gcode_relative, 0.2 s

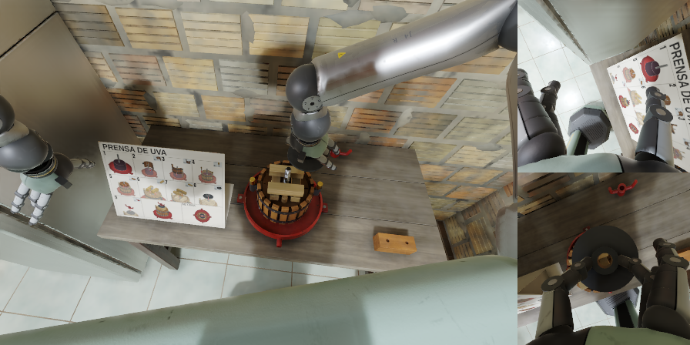R 524 -210 326, 37 -23 -90, -53 -85 0, 34, tips 0 -25 144, 23 77 145, 0 27 146, -23 84 143. L 504 438 331, 26 33 -91, 77 -64 -1, 126, tips 0 76 145, 23 -102 129, 0 -74 146, -23 -101 130. Base. Camera 126 -9 867, 53 -8 -84, -15 -99 0

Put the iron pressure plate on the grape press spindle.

T1 G91 G1 X-4.7 Y32.3 Z-4.0 A-0.1 B-0.1 C3.9 S19.3
T2 G91 G1 X-0.2 Y0.3 Z0.0
